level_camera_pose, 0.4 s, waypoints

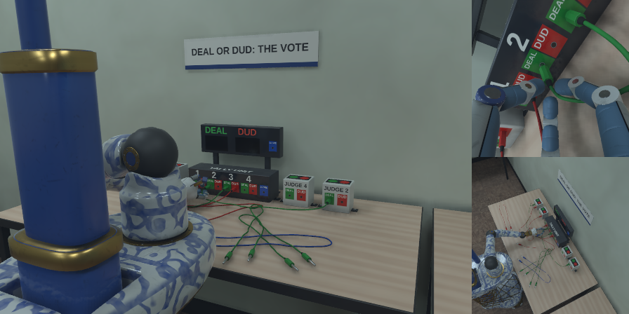R -143 448 1458, 43 26 86, -12 96 -23, 14, tips 0 -16 146, 13 7 145, -12 7 145. Base. Camera 489, 0 21 98, 100 2 0
R464612615543526586488596477014t500500500i500500500m500500500 B500500500

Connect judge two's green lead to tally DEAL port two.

R464612614543526586489597477010t500503501i498499502m501500502
